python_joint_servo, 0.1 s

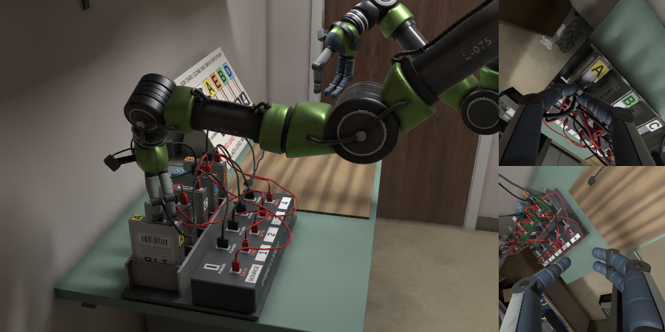R joints 22 -1 132 59 -97 129, 469 -223 314, 27 28 -92, -52 -77 -38, 31, tips 0 -25 145, 12 23 146, -12 23 146. L joints -1 39 57 28 -75 127, 720 173 176, -7 6 -100, 62 -78 -9, 11, tips 0 0 141, 12 -13 142, -12 -43 147. Torso joints 777. Base. Camera 300 988 690, 25 -87 -43, -96 -27 -2
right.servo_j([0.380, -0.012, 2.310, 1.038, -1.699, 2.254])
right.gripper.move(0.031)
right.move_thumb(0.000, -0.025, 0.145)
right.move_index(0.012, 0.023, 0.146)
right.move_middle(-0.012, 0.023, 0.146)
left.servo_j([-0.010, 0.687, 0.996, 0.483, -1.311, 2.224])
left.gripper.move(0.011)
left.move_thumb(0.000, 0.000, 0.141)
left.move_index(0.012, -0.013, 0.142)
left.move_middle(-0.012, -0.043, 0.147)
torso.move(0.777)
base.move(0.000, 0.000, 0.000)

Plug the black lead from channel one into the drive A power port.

right.servo_j([0.375, -0.008, 2.307, 1.034, -1.697, 2.258])
right.gripper.move(0.032)
right.move_index(0.012, 0.024, 0.146)
left.servo_j([-0.005, 0.690, 0.959, 0.493, -1.298, 2.212])
left.gripper.move(0.000)
left.move_thumb(0.000, -0.019, 0.130)
left.move_index(0.012, 0.017, 0.126)
torso.move(0.776)
